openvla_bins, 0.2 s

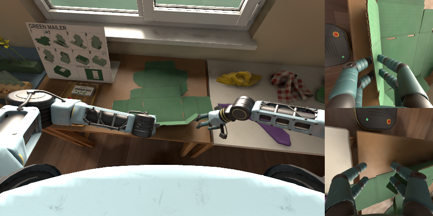R 208 81 661, -34 36 87, -94 -15 -31, 50, tips 19 -33 131, 19 33 131, -19 33 131, -19 -33 131. L -58 81 650, 2 10 99, 5 -99 10, 0, tips 19 3 130, 19 -11 130, -19 -8 130, -19 6 130. Base. Head 0 62. Camera 1443, 0 -47 -88

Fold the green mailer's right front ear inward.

114 111 128 128 128 128 114 128 128 128 128 128 128 128 128 128 128 128 128 128 128 128 128 128 128 0 128 128 128 128 129 128 128 128 128 128 128 128 128 128 128 128 128
